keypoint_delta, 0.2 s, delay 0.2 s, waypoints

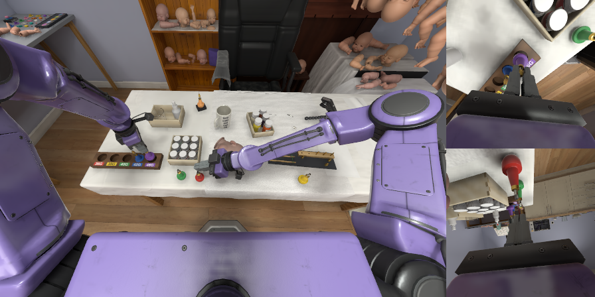R -94 524 242, -86 50 8, -10 0 -100, 0. L -338 534 333, 0 100 0, 50 0 -86, 10. Base. Head 0 58. Camera 652, 0 85 53, 100 0 0

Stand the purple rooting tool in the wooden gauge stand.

R500519500500500496501500505 L499505501500500510503500486 B500500500 E500499
